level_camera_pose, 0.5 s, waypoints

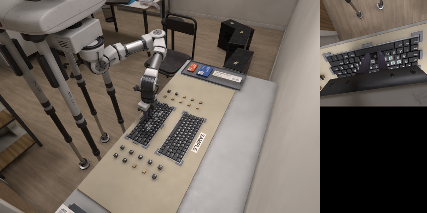R -107 768 706, -12 99 6, 51 1 86, 22. Base. Camera 807, -4 71 70, 100 5 0
R473692427488599506551501586022 B500500500

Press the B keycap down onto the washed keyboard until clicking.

R473692427486599507551501586000
